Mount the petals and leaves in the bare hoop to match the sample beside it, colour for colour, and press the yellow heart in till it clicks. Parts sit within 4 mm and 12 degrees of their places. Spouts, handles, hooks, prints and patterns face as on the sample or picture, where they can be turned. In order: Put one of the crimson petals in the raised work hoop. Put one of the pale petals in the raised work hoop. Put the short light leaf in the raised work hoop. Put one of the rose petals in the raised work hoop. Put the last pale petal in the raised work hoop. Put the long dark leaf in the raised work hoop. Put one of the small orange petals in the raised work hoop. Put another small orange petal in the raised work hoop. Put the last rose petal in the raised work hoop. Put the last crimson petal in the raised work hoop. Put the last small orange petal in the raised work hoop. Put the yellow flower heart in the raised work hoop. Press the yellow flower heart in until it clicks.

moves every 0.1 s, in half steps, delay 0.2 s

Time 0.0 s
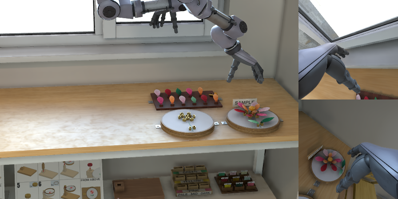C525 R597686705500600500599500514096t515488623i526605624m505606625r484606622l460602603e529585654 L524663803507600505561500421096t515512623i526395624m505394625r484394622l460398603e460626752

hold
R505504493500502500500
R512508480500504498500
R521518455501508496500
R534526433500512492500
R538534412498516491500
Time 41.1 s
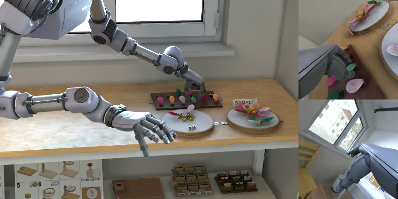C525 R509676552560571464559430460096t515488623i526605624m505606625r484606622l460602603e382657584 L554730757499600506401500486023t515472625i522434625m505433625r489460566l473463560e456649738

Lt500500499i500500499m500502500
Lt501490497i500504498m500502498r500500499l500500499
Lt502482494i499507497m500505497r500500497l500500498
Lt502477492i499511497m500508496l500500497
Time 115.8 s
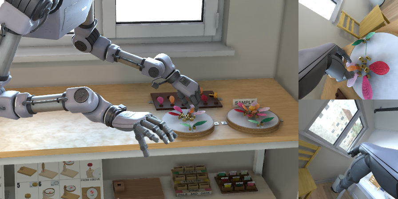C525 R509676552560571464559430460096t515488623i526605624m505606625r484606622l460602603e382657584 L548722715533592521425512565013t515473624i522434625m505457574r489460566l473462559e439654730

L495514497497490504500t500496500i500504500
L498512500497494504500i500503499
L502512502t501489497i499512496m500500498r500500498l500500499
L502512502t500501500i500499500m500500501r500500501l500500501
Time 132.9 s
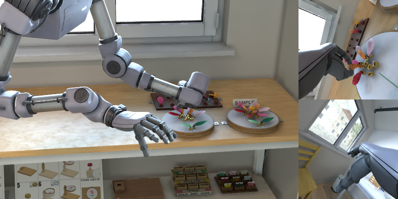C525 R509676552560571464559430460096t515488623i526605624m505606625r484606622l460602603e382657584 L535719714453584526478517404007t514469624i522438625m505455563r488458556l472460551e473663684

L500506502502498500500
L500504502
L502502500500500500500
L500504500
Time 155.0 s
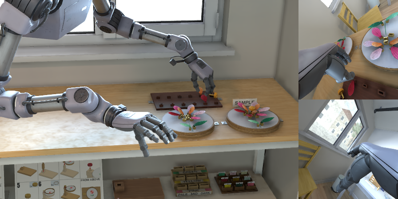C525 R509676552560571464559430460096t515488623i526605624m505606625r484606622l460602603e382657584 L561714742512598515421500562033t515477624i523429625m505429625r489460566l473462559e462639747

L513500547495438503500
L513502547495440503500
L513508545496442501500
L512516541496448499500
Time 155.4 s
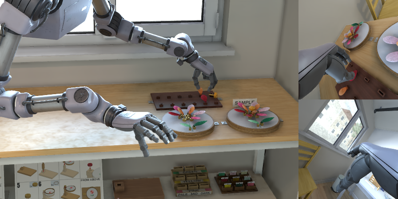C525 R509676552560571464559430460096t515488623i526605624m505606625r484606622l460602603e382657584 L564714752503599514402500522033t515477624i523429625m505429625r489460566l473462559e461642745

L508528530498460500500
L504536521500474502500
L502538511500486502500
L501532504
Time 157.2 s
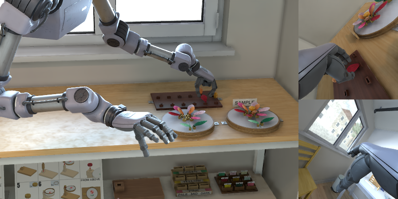C525 R509676552560571464559430460096t515488623i526605624m505606625r484606622l460602603e382657584 L566727760499599511401500486033t515477624i523429625m505429625r489460566l473462559e469650733

L502506500m500505500
L502502500t500496500i500505500m500505500
Lt500502500i500505500m500506500
Li500505500m500500499
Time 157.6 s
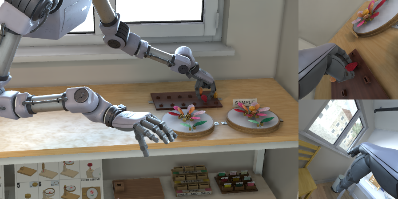C525 R509676552560571464559430460096t515488623i526605624m505606625r484606622l460602603e382657584 L566729760499599511401501486026t515474624i522433625m505433626r489460566l473462559e470650731

Lt501495499i500501499m500502498
Lt501484497i500504499m500505498r500500498l500500498
Lt502478494i499507497m500509497r500500497
Lt501484496i499507498m500508497r500500497l500500497
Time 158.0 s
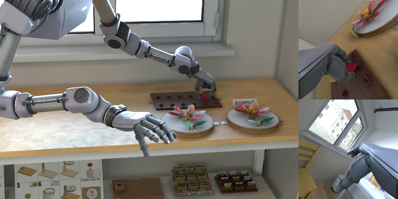C525 R509676552560571464559430460096t515488623i526605624m505606625r484606622l460602603e382657584 L566729760499599512401501486024t515475624i522436625m505435625r489460566l473462559e470650731

Li499508498m500510497r500500497
L500498500r500500497l500500498
L500488500r500500497l500500498
L500476500
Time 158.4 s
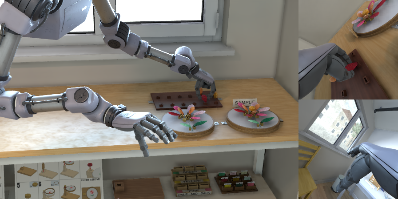C525 R509676552560571464559430460096t515488623i526605624m505606625r484606622l460602603e382657584 L566729760499599511401501486022t515473624i522436625m505435625r489459562l473462556e470650731

L500460500500502498500r500499497l500499498
L498446498500504500500
L496440491500516500500m500509496r500499498l500499498
L493444482502530500500t501484496m500510496r500499498l500499498
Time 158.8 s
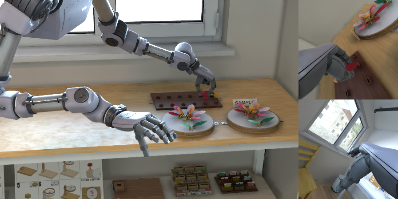C525 R509676552560571464559430460096t515488623i526605624m505606625r484606622l460602603e382657584 L566724760500599512401502486022t515473624i522436625m505435626r488459558l473461554e468649734

L487460473502544500500t501482494i499509497m500511495l500499498
L484474468500556500500t502479494i499510497m500512495r500499499
L482488466500560500500t502478493
L483494464500562500500
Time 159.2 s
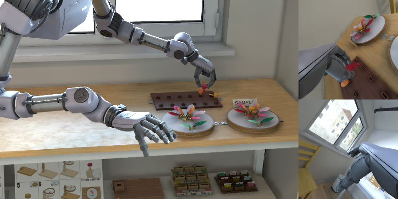C525 R509676552560571464559430460096t515488623i526605624m505606625r484606622l460602603e382657584 L564714756503599513400501509022t514473624i522436625m505436625r488458556l472460551e462643744

L483500464500562500500
L483500464500562500500
L482500466502562500500
L482500466500562500500
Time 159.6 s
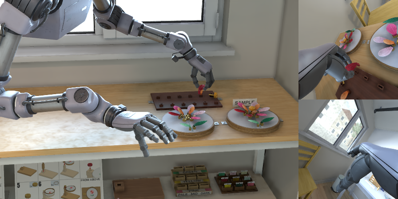C525 R509676552560571464559430460096t515488623i526605624m505606625r484606622l460602603e382657584 L561713749508599512414501550022t514473624i522436625m505436625r488457556l472460551e461636750

L484500466500562500500
L484500466500562500500
L484500466500560498500
L484500466500560498500
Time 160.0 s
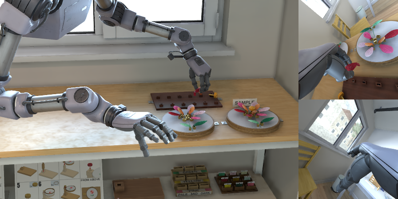C525 R509676552560571464559430460096t515488623i526605624m505606625r484606622l460602603e382657584 L557712742513599508443500582022t514473624i522436625m505436625r488457556l472460551e465634752

L484500466500562500500
L484500466500560500500
L486500469500552500500
L489500475500544500500
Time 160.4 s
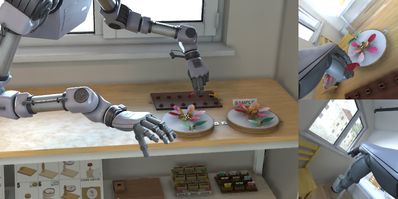C525 R509676552560571464559430460096t515488623i526605624m505606625r484606622l460602603e382657584 L554712735516599502483500598022t514473624i522436625m505436625r488457556l472460551e470636749

L493502482500530500500
L496500491500518500500
hold
hold
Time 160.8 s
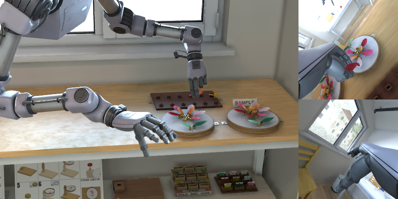C525 R509676552560571464559430460096t515488623i526605624m505606625r484606622l460602603e382657584 L552712730517598498510500599022t514473624i522436625m505436625r488457556l472460551e474639744

hold
hold
B499502497
B498507487
L500500500 B496514472
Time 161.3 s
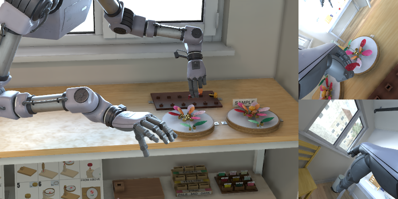C525 R509676552560571464559430460096t515488623i526605624m505606625r484606622l460602603e382657584 L552712730517599498512500599022t514473624i522436625m505436625r488457556l472460551e475639743

B493522456
B491530442
B490535433
B490538427
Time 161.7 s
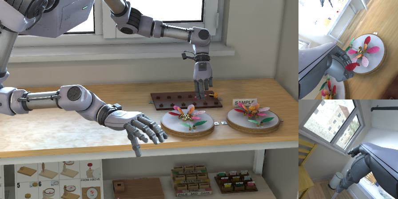C525 R501676551557571459555430454096t515488623i526605624m505606625r484606622l460602603e379657592 L560713724517599496521500598022t514473624i522436625m505436625r488457556l472460551e482639745

B489539424
B489539424
B490538427
B491535432
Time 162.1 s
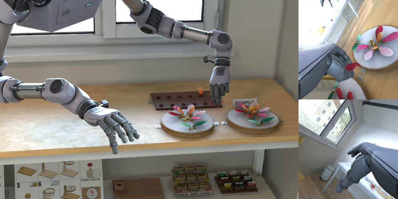C525 R482676554547571448544430444096t515488623i526605624m505606625r484606622l460602603e371657618 L576712711515599493541500591022t514473624i522436625m505436625r488457556l472460551e503639747

B492530441
B493524453
B495516468
B497508485
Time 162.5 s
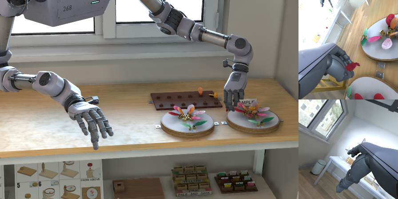C525 R467676559536571440533430437096t515488623i526605624m505606625r484606622l460602603e370657643 L588712696514599490557500582022t514473624i522436625m505436625r488457556l472460551e524639744

Lm500513494
hold
hold
hold
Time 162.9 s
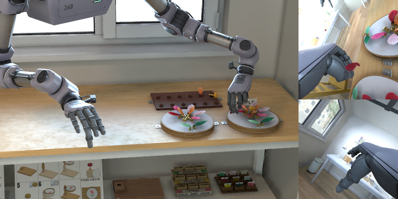C525 R463676560534571438530430435096t515488623i526605624m505606625r484606622l460602603e370657652 L590712693513599489560500580022t514473624i522436625m505436625r488457556l472460551e530639743

hold
L487500502500508500500
L473500503500520500500
L452500507498536498500
L435500509498548498500
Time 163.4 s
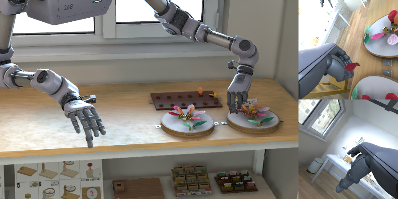C525 R463676560534571439531430436096t515488623i526605624m505606625r484606622l460602603e370657651 L589712693513599489561500579022t514473624i522436625m505436625r488457556l472460551e530639743

L422502513498556498500
L416502512498560500500
L416502510498560500500
L415500509498562500500
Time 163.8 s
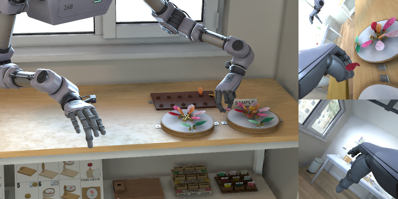C525 R463676560534571439531430435096t515488623i526605624m505606625r484606622l460602603e370657651 L577712694511598485582499557022t514473624i522436625m505436625r488457556l472460551e526639748

L416500510498562500500
L416500512498560502500
L418502510498560502500
L420502511498558502500
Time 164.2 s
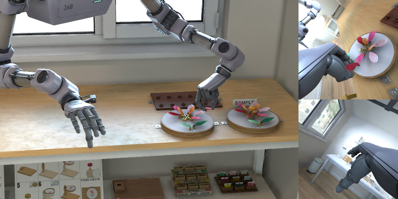C525 R463676560534571439531430435096t515488623i526605624m505606625r484606622l460602603e370657651 L559713696505598480599499516022t514473624i522436625m505436625r488457556l472460551e520642751

L427504506498554500500
L440510506500544500500
L460520504500530502500
L479528502500516502500
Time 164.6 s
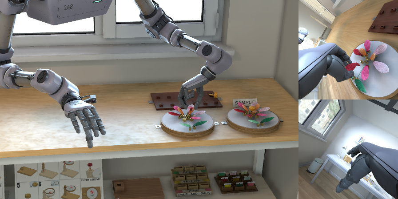C525 R463676560534571438531430435096t515488623i526605624m505606625r484606622l460602603e370657651 L543713699496597478597499476022t514473624i522436625m505436625r488457556l472460551e510647751

L494530501
L498530500
L500522500
L500512500
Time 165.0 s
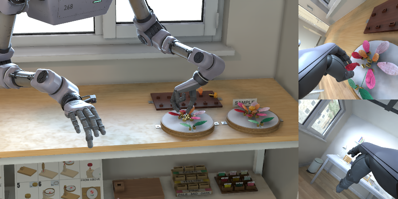C525 R463676560534571438531430435096t515488623i526605624m505606625r484606622l460602603e370657651 L537718699492597478593499462022t514473624i522436625m505436625r488457556l472460551e503652747

hold
hold
hold
hold
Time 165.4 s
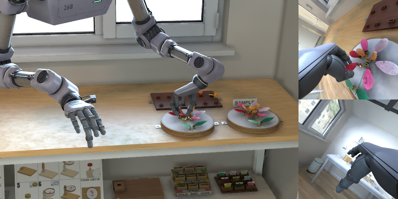C525 R463676560534571439531430435096t515488623i526605624m505606625r484606622l460602603e370657651 L537721699492597478593499462022t514473624i522436625m505436625r488457556l472460551e502654745

hold
L502504502
L502506502498500500500
L502508500
L502506500
L500506500
hold
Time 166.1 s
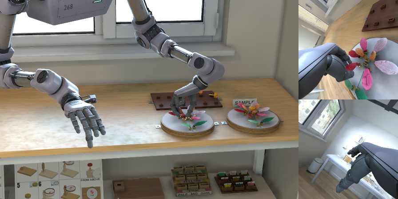C525 R463676560534571439531430435096t515488623i526605624m505606625r484606622l460602603e370657651 L537722699492597478593499462022t514473624i522436625m505436625r488457556l472460551e502654745

L498504500
L498504500498500502500
L500504500493500503500
L502502502489500504500
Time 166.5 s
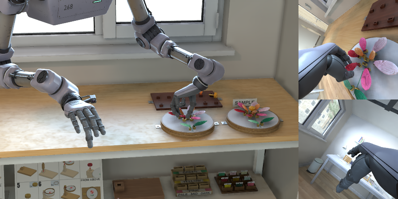C525 R463676560534571439531430435096t515488623i526605624m505606625r484606622l460602603e370657651 L537723699492597478593499462022t514473624i522436625m505436625r488457556l472460551e502654744

L501504504487500506500
L501504504489500504500
hold
L500502500498500502500
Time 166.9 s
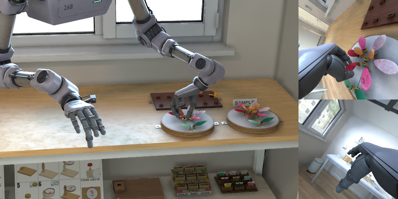C525 R463676560534571439531430435096t515488623i526605624m505606625r484606622l460602603e370657651 L537723699489595471593499462021t514473624i522437625m505436625r488457556l472460551e503653746

hold
hold
L500500500
hold
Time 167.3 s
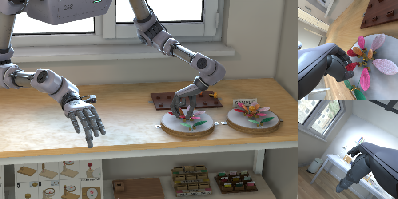C525 R463676560534571439531430436096t515488623i526605624m505606625r484606622l460602603e370657651 L537724700488594469593499462021t514473624i522437625m505436625r488457556l472460551e504652747

hold
L500504500496500501500t504473490i499512496m500516493
L502506502494500501500t504471490
L501508504493500503500i499513496m500516492
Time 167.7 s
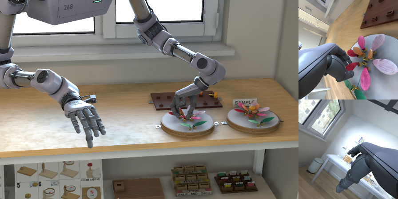C525 R463676560534571439531430435096t515488623i526605624m505606625r484606622l460602603e370657651 L537724700488594469593499462021t514473624i522437625m505436625r488457556l472460551e504652747

L502508502493500503500
L502510502
L500508502
L500508500
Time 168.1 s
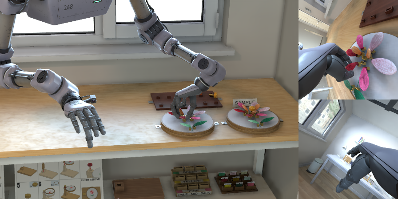C525 R463676560534571438531430436096t515488623i526605624m505606625r484606622l460602603e370657651 L538725700487593465593499462021t514473624i522437625m505436625r488457556l472460551e505651748

L500506502
hold
L502504502
L502504502
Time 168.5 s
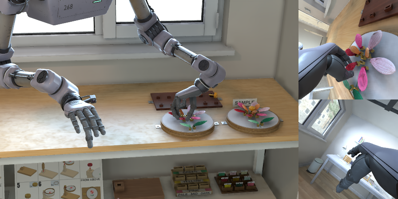C525 R463676560534571438531430436096t515488623i526605624m505606625r484606622l460602603e370657651 L538726700487592464593499463021t514473624i522437625m505436625r488457556l472460551e505652747

hold
hold
L500500500
hold
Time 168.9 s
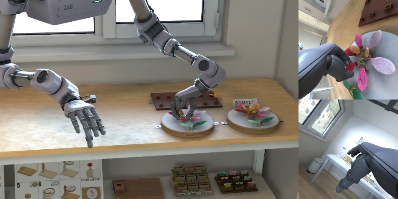C525 R463676560534571438531430436096t515488623i526605624m505606625r484606622l460602603e370657651 L538726700487592464593499463021t514473624i522437625m505436625r488457556l472460551e505652747

hold
hold
L500500500
hold
hold
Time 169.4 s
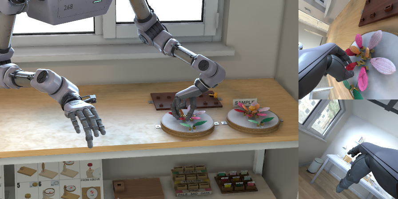C525 R463676560534571439531430435096t515488623i526605624m505606625r484606622l460602603e370657651 L538726700487592464593499463021t514473624i522437625m505436625r488457556l472460551e505652747

hold
hold
L500500500
hold
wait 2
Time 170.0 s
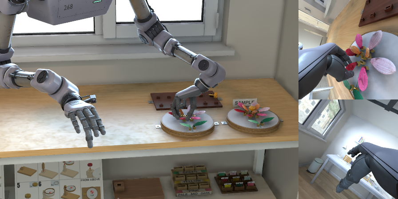C525 R463676560534571439531430435096t515488623i526605624m505606625r484606622l460602603e370657651 L538726700487592464593499463021t514473624i522437625m505436625r488457556l472460551e505652747

L500502500t503482495i500507498m500510496
L500504502t500497500i500501500m500502500
Lt500501500i500499500m500499500
hold
L502502502t500500499i500499500
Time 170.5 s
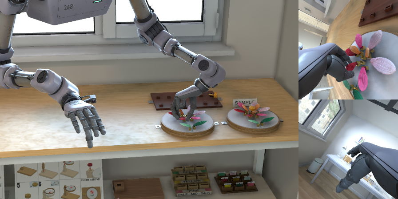C525 R463676560534571438531430436096t515488623i526605624m505606625r484606622l460602603e370657651 L538726700487592464593499463023t514474625i522436625m505435626r488457556l472460551e505652747

Lt501500500i500499500m500499500
Lt501501500i500498500m500498500
hold
L500494500
L500484500t500499500i500499500r500502505l500501504
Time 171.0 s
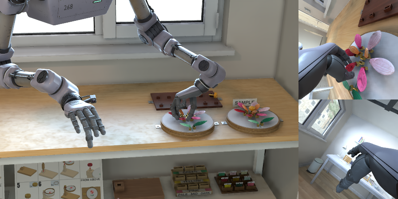C525 R463676560534571439531430435096t515488623i526605624m505606625r484606622l460602603e370657651 L538726700487592464593499463027t515476624i522434625m505433625r488457556l472460551e505652747

L500470500i500499500r500503506l501502505
L500456500500498500500r500502508l501502506
L502446498500492500500t500499500l500501504
L505448497500478502500r500500504l500500503
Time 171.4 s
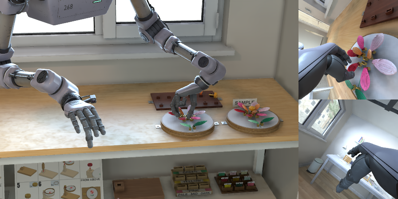C525 R463676560534571439531430435096t515488623i526605624m505606625r484606622l460602603e370657651 L538722700487592464593499463027t515475624i522433625m505432625r489460561l473462555e506650750

L510458492500462502500
L512474490500448502500
L513486488499440504500
L513494488497436504500
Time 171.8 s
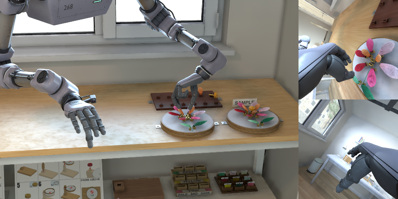C525 R463676560534571439531430435096t515488623i526605624m505606625r484606622l460602603e370657651 L539712699494593463598499481027t515474624i522433625m505432625r489460566l473462559e512640759

L515494487498434502500
L515496487498432502500
L513496486498432502500
L513496488496432501500
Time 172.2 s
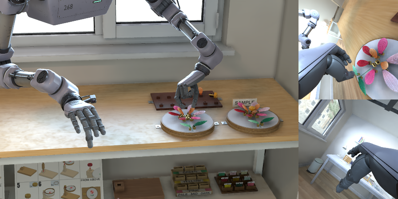C525 R463676560534571439531430435096t515488623i526605624m505606625r484606622l460602603e370657651 L542711696509593463597501524027t515474624i522433625m505432625r489460566l473462559e516627768

L510494490496434499500
L510496492498434500500
L508498491498434500500
L506498491496436499500
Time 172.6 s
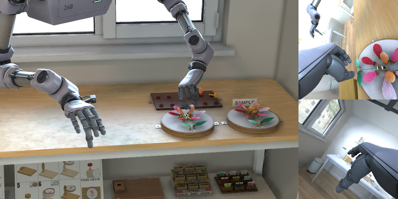C525 R464676560534571439531430435096t515488623i526605624m505606625r484606622l460602603e370657651 L545710694524592470575502566027t515474624i522433625m505432625r489460566l473462559e519614774

L504496491496436499500
L504494491496438499500
L504494493496438497500
L501494494496436497500
